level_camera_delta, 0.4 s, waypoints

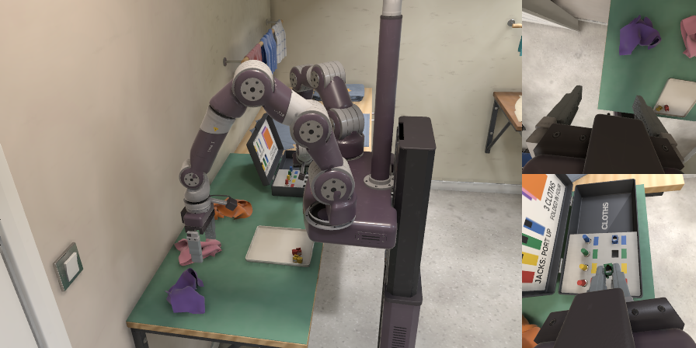R 133 917 1760, 3 75 66, 100 0 -4, 16. L -197 749 1014, 0 100 0, 24 0 97, 94. Base. Camera 1040, -3 47 88, 100 6 0

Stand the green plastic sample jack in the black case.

R514527540512519498493 L500500500
